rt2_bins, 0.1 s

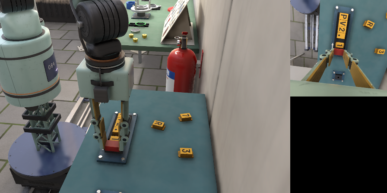R 602 -608 59, 0 0 -100, 100 -1 0, 41. Base. Camera 756 -1130 562, -10 83 -55, 99 12 0

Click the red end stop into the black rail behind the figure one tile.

0 128 133 128 128 128 128 210 128 128 128
